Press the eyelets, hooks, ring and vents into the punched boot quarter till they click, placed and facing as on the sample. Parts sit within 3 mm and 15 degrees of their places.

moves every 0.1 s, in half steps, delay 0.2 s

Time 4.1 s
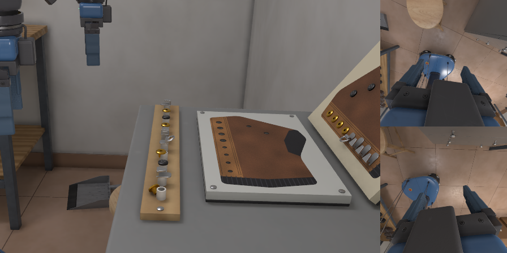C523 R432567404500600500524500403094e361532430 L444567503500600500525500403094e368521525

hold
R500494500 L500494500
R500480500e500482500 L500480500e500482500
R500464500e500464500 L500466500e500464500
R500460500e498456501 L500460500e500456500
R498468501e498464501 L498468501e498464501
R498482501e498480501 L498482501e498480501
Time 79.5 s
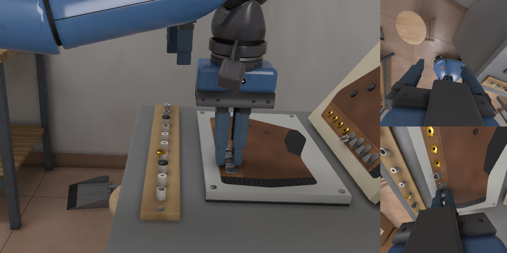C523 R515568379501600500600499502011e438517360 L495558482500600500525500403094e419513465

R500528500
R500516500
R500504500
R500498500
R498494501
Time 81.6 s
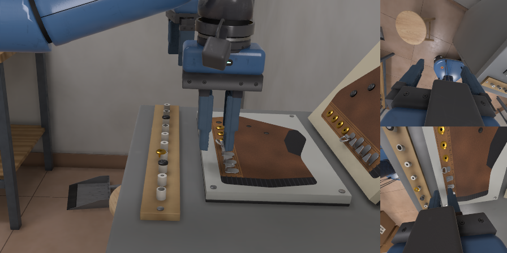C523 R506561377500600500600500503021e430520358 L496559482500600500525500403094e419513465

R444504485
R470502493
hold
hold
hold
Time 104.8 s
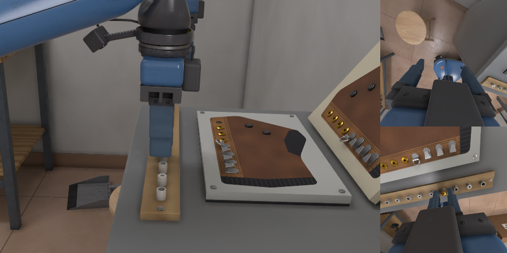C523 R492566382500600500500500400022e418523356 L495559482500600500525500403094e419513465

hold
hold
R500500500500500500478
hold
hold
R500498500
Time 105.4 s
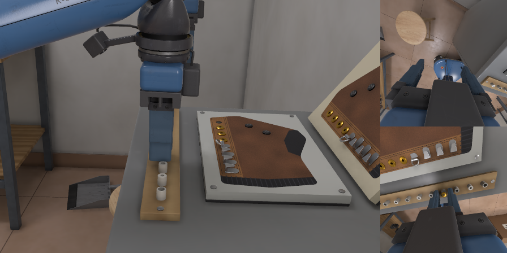C523 R492567382500600500499500400020e418523356 L495559482500600500525500403094e419513465

R500498500500498500500
R500496500500486500500
R500492500499480498500
R500490500499496498500
R500488500500518500500
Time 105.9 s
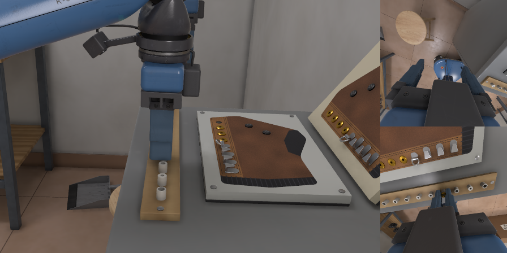C523 R492567382500600500506500400013e418523356 L495559482500600500525500403094e419513465

R500486500500530500500
R500484500499530498500
R500484500501514497500
R500484500502496499500
R500484500500484500500
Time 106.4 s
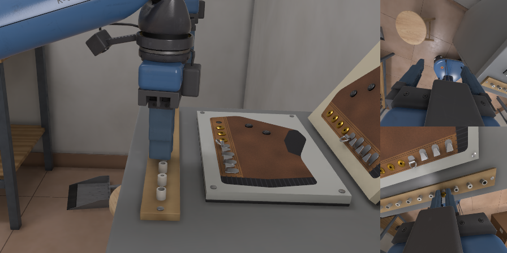C523 R492567382500600500489500401013e418523356 L496559482500600500525500403094e419513465

R500484500499482498500
hold
R498486501499496498500
hold
hold
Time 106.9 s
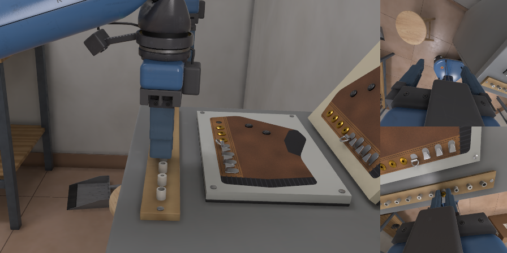C523 R492567382500600500499500400013e418523356 L496559482500600500525500403094e419513465

R498488501500500500510
R498488501500500500506
hold
hold
hold
R497502499
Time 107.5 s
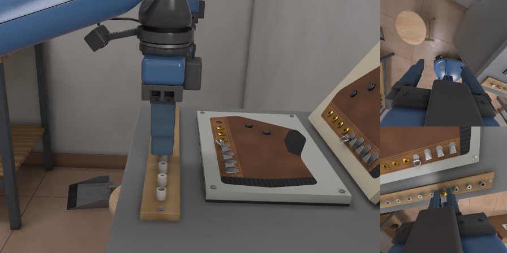C523 R493565382500600500499500400019e419523356 L495559482500600500525500403094e419513465

R499496498
R499484498
R498478501494492496494
R496484501485478486500
R494490500474460473500
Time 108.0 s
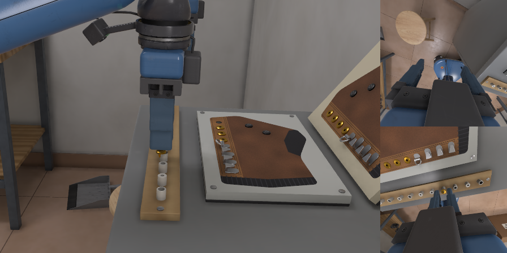C523 R492562382501600498502498400019e419523356 L496559482500600500525500403094e419513465

R489492499464444463500
R489494499459436459500
R489496499456432456500
R491498499454428452500
R491500497454428452500
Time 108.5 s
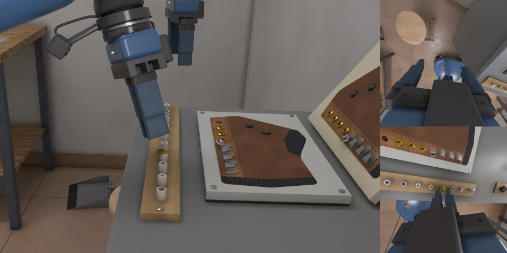C523 R490560382541588476543458420013e403524350 L495559482500600500525500403094e419513465

R491502497455430454500
R491502499458432455500
R494506500463438460500
R496510501468448467500
R501510502477462474500
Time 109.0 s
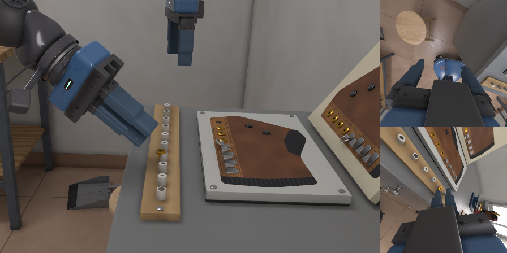C523 R488561382584553488550416480013e385520330 L495559482500600500525500403094e419513465

R504512501489480485500
R504512501496492493500
R503508501
R502504499
hold
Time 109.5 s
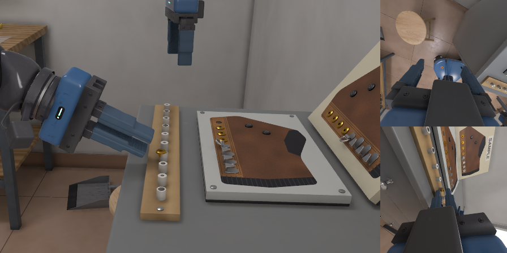C523 R488564382592540500540408500013e381518327 L495559482500600500525500403094e419513465

hold
hold
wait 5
R506502500
R513504500
R513504500
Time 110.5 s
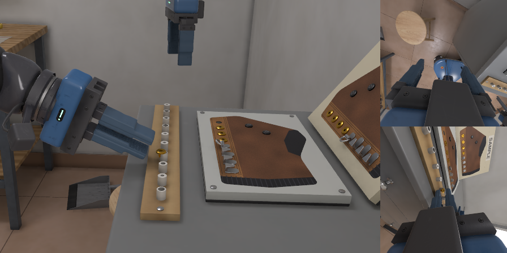C523 R489564382592540499540408500013e381518328 L495559482500600500525500403094e419513465

R511504501
R508502499
R506502500
hold
hold
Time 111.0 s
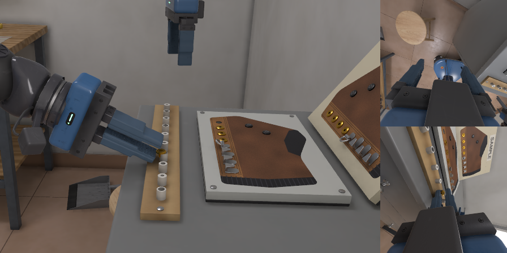C523 R492565382592540499540408500013e382519330 L495559482500600500525500403094e419513465

hold
R500500500
R502500499
R503498501
R503498501
R504496501
R504494501500500500487
hold
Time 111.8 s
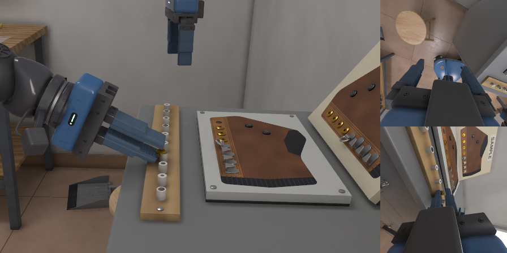C523 R492565382591541499541409500013e382519331 L495559482500600500525500403094e419513465

hold
R504496501
hold
hold
hold
